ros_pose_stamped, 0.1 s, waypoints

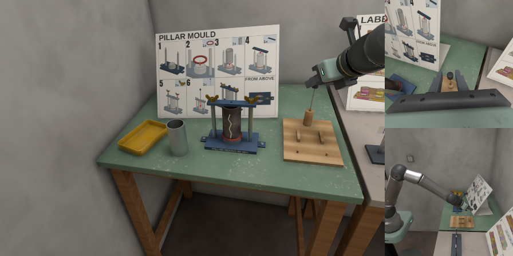R 683 96 153, 65 38 -65, 50 -87 0, 31. Camera 8 213 460, 77 30 -57, 29 -95 -11
pose: {position: {x: 0.6826, y: 0.0962, z: 0.1530}, orientation: {x: -0.878, y: -0.236, z: -0.401, w: 0.108}}
gripper: {position: 0.0305}

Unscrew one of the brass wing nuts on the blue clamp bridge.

pose: {position: {x: 0.6832, y: 0.0964, z: 0.1538}, orientation: {x: -0.877, y: -0.238, z: -0.402, w: 0.109}}
